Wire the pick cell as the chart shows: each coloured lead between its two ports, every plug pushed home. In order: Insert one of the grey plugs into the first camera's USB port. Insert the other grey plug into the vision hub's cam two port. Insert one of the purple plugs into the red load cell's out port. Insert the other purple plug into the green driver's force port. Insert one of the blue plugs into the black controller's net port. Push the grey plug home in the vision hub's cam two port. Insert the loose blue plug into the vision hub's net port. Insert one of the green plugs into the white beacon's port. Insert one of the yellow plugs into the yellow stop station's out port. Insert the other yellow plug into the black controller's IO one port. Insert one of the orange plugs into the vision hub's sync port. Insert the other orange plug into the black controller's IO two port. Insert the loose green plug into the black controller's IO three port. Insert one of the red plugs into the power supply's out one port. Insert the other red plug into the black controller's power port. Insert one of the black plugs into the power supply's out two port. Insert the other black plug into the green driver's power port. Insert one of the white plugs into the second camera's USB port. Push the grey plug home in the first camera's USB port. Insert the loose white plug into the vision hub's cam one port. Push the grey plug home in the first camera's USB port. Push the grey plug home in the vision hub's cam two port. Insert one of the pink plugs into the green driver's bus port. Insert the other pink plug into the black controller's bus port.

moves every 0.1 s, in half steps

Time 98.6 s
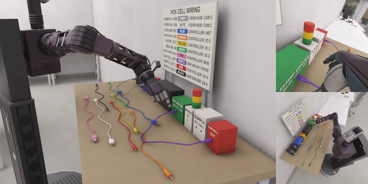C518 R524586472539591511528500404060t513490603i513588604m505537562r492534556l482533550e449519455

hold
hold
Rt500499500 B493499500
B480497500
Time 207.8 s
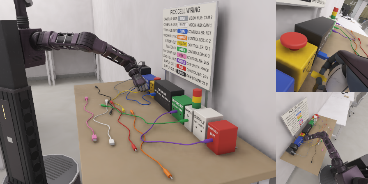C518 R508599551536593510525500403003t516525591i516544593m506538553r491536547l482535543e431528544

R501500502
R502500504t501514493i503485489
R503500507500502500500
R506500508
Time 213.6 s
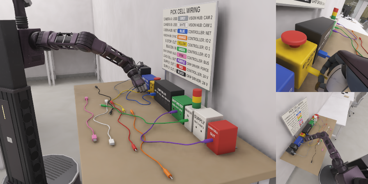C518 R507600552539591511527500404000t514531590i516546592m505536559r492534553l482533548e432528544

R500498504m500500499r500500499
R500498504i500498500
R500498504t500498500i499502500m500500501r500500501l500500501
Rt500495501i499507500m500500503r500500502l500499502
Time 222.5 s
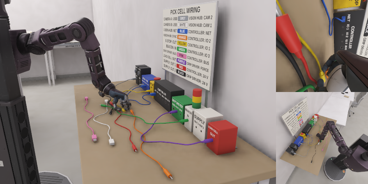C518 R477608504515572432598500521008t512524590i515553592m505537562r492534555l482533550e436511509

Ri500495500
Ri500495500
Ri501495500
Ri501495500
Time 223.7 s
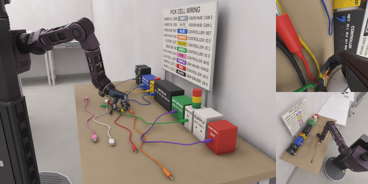C518 R477607504515572432598500521003t513526590i516546591m505537560r492534553l483533548e435511509

Rr500500498l501500498
Rt502506497i500491496m500500497r500500498
Rt501507497r500500498l500500498
hold
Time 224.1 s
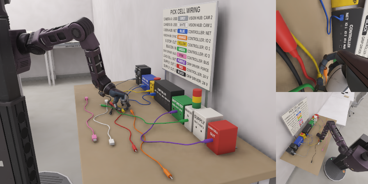C518 R478607503516572432598498521002t514526591i520544591m505537557r492534551l483533546e435511509

Rm500500498r500500498l500500498
R499508512500496504500
R504502518498492505500
R511498530498486505500m500500498r499501498l500501499
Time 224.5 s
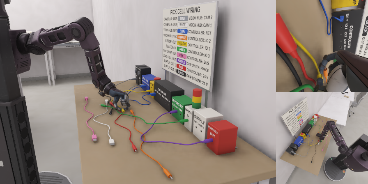C518 R478607504516572433598499522002t514526591i520544592m505537555r492533549l483533544e435511509

R521500541497478503500
R526502548499474503500
R529504550499470503500
R526508543499474503500
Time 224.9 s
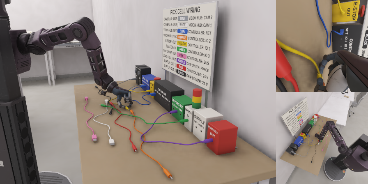C518 R483606512525572435593501537002t514526591i520543592m505537553r491534548l482534544e436511510

R519518533500482500500m500501499r500501499l500501499
R509520520t501504498i497495497m500501500r500501500
R502520514501496502500t500501499i500501500m500499500r500499500l500500501
Rt500499499i502503500m500499501r500499500l500499501
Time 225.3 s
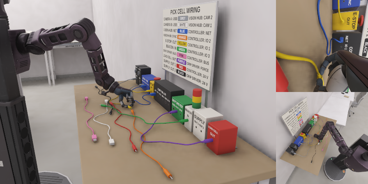C518 R485607515530572437590500544004t514524592i518543591m505537553r492535548l482535543e437512511

Rt500497499i504505501
R500516509t500493500i504514502m500500502r500500501l500500501
Ri500517503m500500505r500500503l501499503
Rt500497499i497520504m500500505r500500506
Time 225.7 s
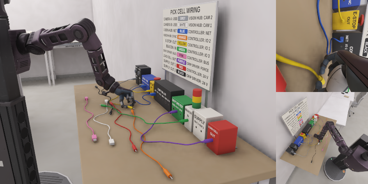C518 R486607515530573438590500544010t513518592i519545587m505536555r492534549l482534545e437512511

Rt501503499i494520505m500500505
Rt502506499i494511504m500500505r500500505l500500504
Rt502503499i498500502m500500503
Rt502503499i501492500m500500499r500500499l500501501
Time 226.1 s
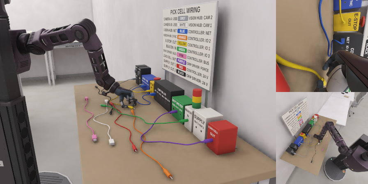C518 R486608516530572438590501544013t512522590i514558590m505536562r492534555l482533549e437513512

Rt502504499i501490499l501500498
Rm500500497l501500498
Rt501504499m500500497r500500498l501500498
Rt501504499r500500498l500500498
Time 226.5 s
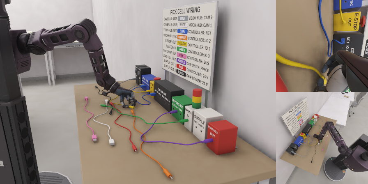C518 R486608516530572438590501544006t513525589i515551588m505536558r492534553l483533547e437513512

Rt501502500i500500501m500500497r500500498
Rt501499501i500501502r500500498l500500498
Ri499502503m500500498r500500498
Rt501497502i499503503m500501499r500501499l500501499
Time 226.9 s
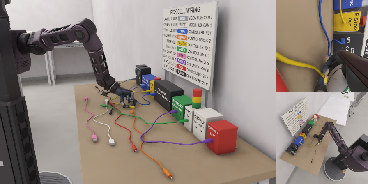C518 R486608516530572438590501544004t514527588i515551588m505536555r492533550l482533545e437513512

Rm500501501
Rt501497502i499503503m500500502r500501501l500500501
Ri499503503m500500503r500500502l500500502
Ri499504503
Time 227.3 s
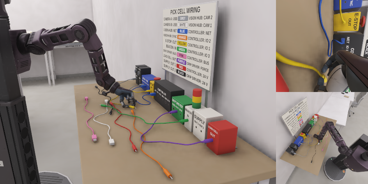C518 R486608516530572438590501544005t513526589i515551589m505537557r492534551l482534546e437513512

Rt501497501i500500502m500500502r500500502l500500502
Rm500500502r500500502
R499504503
R498496501i499502503m500500502r500500502l500500501
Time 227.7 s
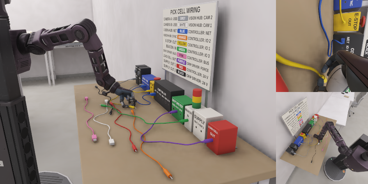C518 R486608516530572438590501544006t514524589i515551589m505537559r492534553l482534548e437513512

R498492501498494501500t501498502i499505503m500500502l501499502
R500492496499480498500i499506502r500500502
R501494493499468498500m500500502l500500501
R502496490501462497500l500500501
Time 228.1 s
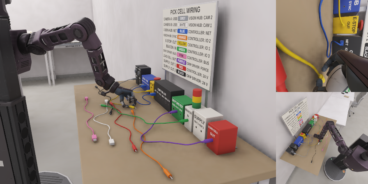C518 R487607515536572441585501553011t515523591i514556592m505537561r492534555l482533549e435511509

R503498492502460499500
R505500491502460499500
R501502493500468500500
R500508496499482498500
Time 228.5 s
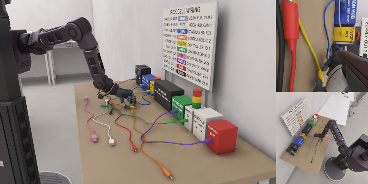C518 R488607513550572452569500573011t515523591i514557592m505537562r492534555l482533550e432511504

R498510501
R500506504500498500500
Rt501499500
hold
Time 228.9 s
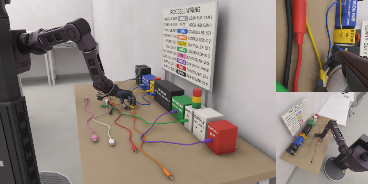C518 R488608513552572454566500575011t513523590i514556591m505537562r492534555l482533550e432512503

Rt501505500i500495500
R499504503t501505501
hold
Rt501502500i501495500
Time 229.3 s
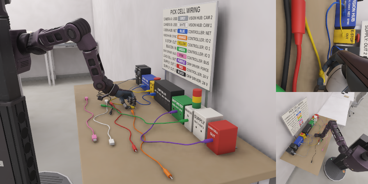C518 R488608513552572454566500575006t514527590i515554591m505537562r492534555l482533550e432512503

hold
Rt501499500i501496500
Rt501496500i501496500
hold
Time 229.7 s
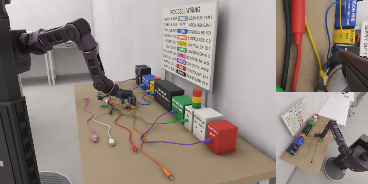C518 R488608514552572454566500575005t514526590i515551591m505537562r492534555l482533550e432512503

Ri500496501
Rt501500500i499500500
Rt500504499i500498499m500500499r500500499l500500499
Rt501507498i501495498m500500497r500500497l500500498
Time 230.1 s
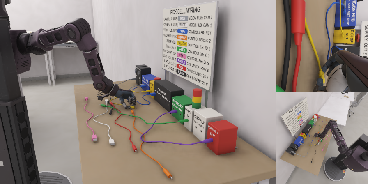C518 R488608513552572454566500575005t514525590i515550591m505537562r492534555l482533550e432512503

Rt501508497i501493497l501500498
Rt501506498m500500497l501500498
Rm500500497r500500498l501501498
Rr500500498
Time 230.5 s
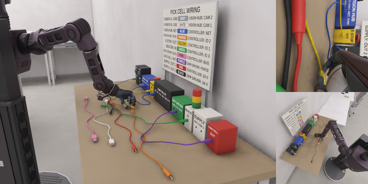C518 R488608513552572454566500575002t514528589i515549590m506537558r492534552l483533547e432512503

Rt501506498i501493498m500500497r500500498l500500498
R498502501t501507498i501492497r500500498l500500498
R499478503t501509497i502490496m500500498r500500498
R499450503500500500500t501509496i502490495m500500498r500500498l500500498
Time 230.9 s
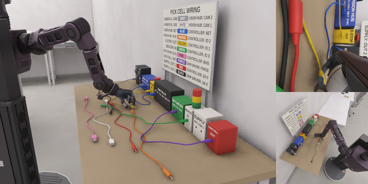C518 R488606513552572454566500575002t514528590i516548591m506537555r492534549l482533545e432511503

R502426510503486497500i502491495m500500498r500501498l500501498
R504424518508470494500t501506498i501494497
R507444521509462491500t501507497i501493496m500501499
R508468518510466493500t501508497i501492496m500501499r499501499l500501499
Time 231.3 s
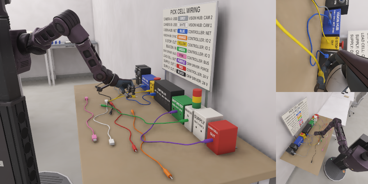C518 R490593517562572467552494585002t514528590i516548591m506537553r492535548l482534543e423504496

R506488513505478496500t501509496i501491495
Rt501510495i501490494
Rt502509496i501491495
Rt501506498i501494497r500501499
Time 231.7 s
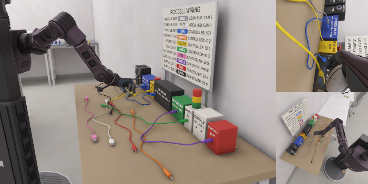C518 R491593518564571473546493589002t514528590i516548592m506538553r491536547l482535543e420506491

Rt501504498i501495497
Rr500501500
hold
R497498503t501505498
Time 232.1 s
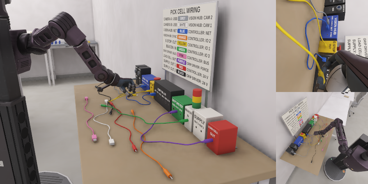C518 R491593518564571473546492589003t515527590i516548591m506538553r491536547l482535542e420506491

hold
hold
R499500503
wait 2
R497498503
R496498506
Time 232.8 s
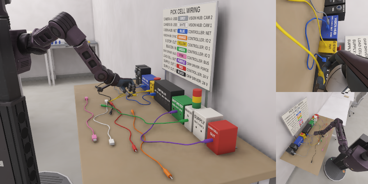C518 R491593518564571473546492589003t515527590i516548591m506538553r491537547l482535542e420506491

R496498506 B499499500
R495500509 B497498500
R496500511 B496497500
R494500511 B495497500
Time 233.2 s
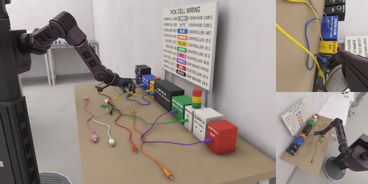C518 R490593518564572473546492589003t515527590i516548591m506538553r491537547l482535542e421506491

R491498515 B495496500
R489498518 B494495500
R489498518 B493495500
R491500519 B492494500
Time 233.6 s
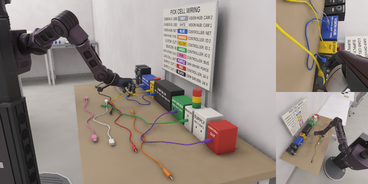C518 R490593518564571473546493588003t515527590i516548591m506538553r491537547l482535542e423505490

R488498521 B491494500
R486498524 B491493500
R486498528 B490493500
R484500529 B490492500
